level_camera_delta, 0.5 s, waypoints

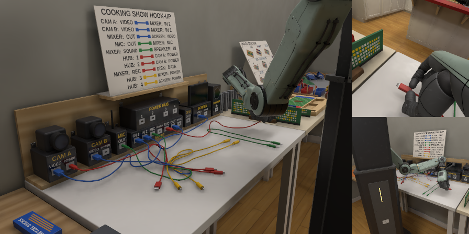R 391 381 1261, 16 94 31, 85 3 -52, 0, tips 22 44 128, 24 70 131, 8 54 76, -14 52 67. Base. Camera 426, 0 27 96, 100 1 0

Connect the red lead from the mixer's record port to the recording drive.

R424476497501436500500t503522486i504478486m500500500r500500500 B500500500
